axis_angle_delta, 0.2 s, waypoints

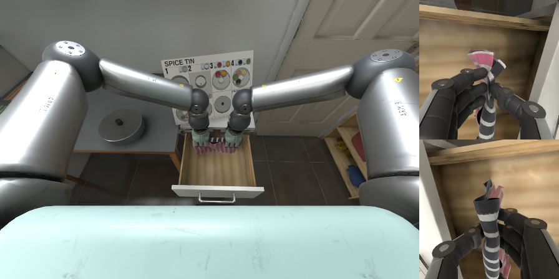R 496 -105 768, 24 0 -97, -97 2 -24, 0, tips 0 -9 144, 23 11 146, 0 9 145, -23 11 146. L 499 39 766, 22 0 -98, 98 -3 22, 1, tips 0 9 144, 23 -11 147, 0 -9 146, -23 -11 146. Base. Head 0 58. Camera 124 0 1375, 53 0 -85, 0 -100 0

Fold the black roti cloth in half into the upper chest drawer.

right position: 0.0 0.0 0.0; gripper: 0.0; thumb: 0.0 0.3 -0.1; index: 0.0 0.0 0.0; middle: 0.0 -0.6 -0.3; ring: 0.0 0.0 0.0
left position: 0.0 0.0 0.0; gripper: 0.0; thumb: 0.0 -0.3 -0.1; index: 0.0 0.0 0.0; middle: 0.0 0.7 -0.3; ring: 0.0 0.0 0.0
base: 0.0 0.0 0.0
head: 0.1 0.0
